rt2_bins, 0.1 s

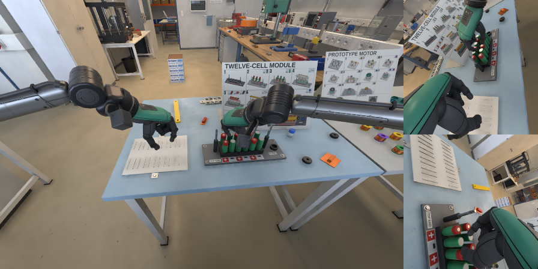R 525 -60 109, 27 -17 -95, 59 81 2, 13, tips 15 27 124, 15 66 126, 7 44 68, -10 41 60, -22 40 54. L 433 154 152, 0 0 -100, -71 70 0, 20, tips 15 -23 124, 15 -72 125, 7 -44 74, -10 -40 66, -21 -39 59. Base. Head 6 35. Camera 143 9 452, 74 8 -67, 10 -99 -1

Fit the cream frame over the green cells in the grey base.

0 118 128 131 128 128 128 224 128 128 128 128 128 128 128 128 128 128 128 128 128 129 128 128 128 128 128 128 128 202 128 128 128 128 128 128 128 128 128 128 128 128 128 128 128 128 128 128 128 128
